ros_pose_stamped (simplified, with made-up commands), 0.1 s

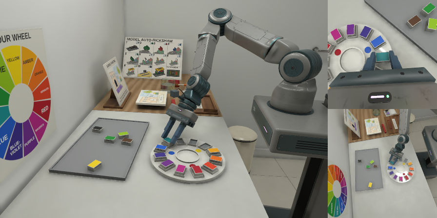R 506 164 42, 39 48 -78, 78 -63 1, 36. Base. Camera 421 924 463, 13 -92 -37, -99 -16 4
pose: {position: {x: 0.5062, y: 0.1635, z: 0.0421}, orientation: {x: -0.851, y: -0.408, z: -0.299, w: 0.140}}
gripper: {position: 0.0363}
base: {forward: 0.0000, left: 0.0000, turn_left: 0.000}

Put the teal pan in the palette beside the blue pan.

pose: {position: {x: 0.5060, y: 0.1626, z: 0.0370}, orientation: {x: -0.851, y: -0.408, z: -0.299, w: 0.140}}
gripper: {position: 0.0315}
base: {forward: 0.0001, left: 0.0000, turn_left: 0.000}
